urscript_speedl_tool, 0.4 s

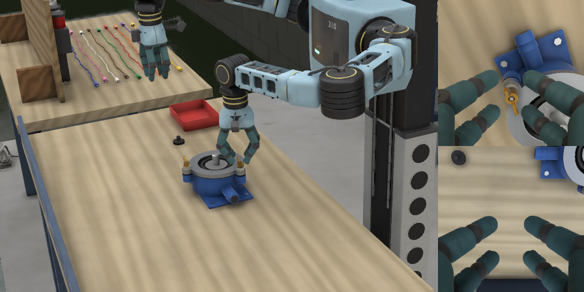R -206 629 1815, 0 100 0, 35 0 -94, 22, tips 19 -19 131, 19 19 131, -19 19 131, -19 -19 131. L 0 785 1610, 1 100 0, -100 1 7, 20, tips 19 18 131, 19 -18 131, -19 -18 131, -19 18 131. Base. Camera 907, -3 42 90, 100 6 0

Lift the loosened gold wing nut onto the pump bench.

speedl(in_tool([0.000, 0.000, 0.000, 0.00, 0.00, 0.00]), a=5) # right
rq_move(204) # right
set_thumb([0.000, 0.000, 0.000]) # right
set_index([0.000, 0.000, 0.000]) # right
set_middle([0.000, 0.000, 0.000]) # right
set_ring([0.000, 0.000, 0.000]) # right
speedl(in_tool([-0.017, 0.022, 0.000, -0.01, -0.01, 2.18]), a=5) # left
rq_move(211) # left
set_thumb([0.000, 0.000, 0.000]) # left
set_index([0.000, 0.000, 0.000]) # left
set_middle([0.000, 0.000, 0.000]) # left
set_ring([0.000, 0.000, 0.000]) # left
set_base([0.000, 0.000, 0.000])
